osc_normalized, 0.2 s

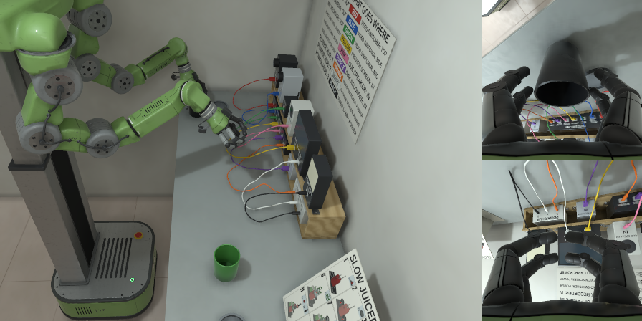R 602 -77 237, 75 -16 -64, 21 98 0, 10, tips 19 -13 130, 18 13 131, -18 13 131, -18 -13 130. L 439 404 74, 33 -19 -93, 50 87 0, 99, tips 18 58 147, 18 -57 147, -18 -58 147, -18 57 147. Base. Camera 442 -1076 1070, 12 73 -68, 99 -8 9

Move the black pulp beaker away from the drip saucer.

[0.000, 0.000, 0.000, 0.000, 0.000, 0.000, 0.85, 0.000, 0.000, 0.000, 0.000, 0.000, 0.000, 0.000, 0.000, 0.000, 0.000, 0.000, 0.000, 0.000, 0.000, 0.000, 0.000, 0.000, 0.000, -0.29, 0.000, -0.014, 0.000, 0.000, 0.040, 0.000, 0.000, 0.037, 0.000, 0.000, -0.040, 0.000, 0.000, 0.000, 0.000]
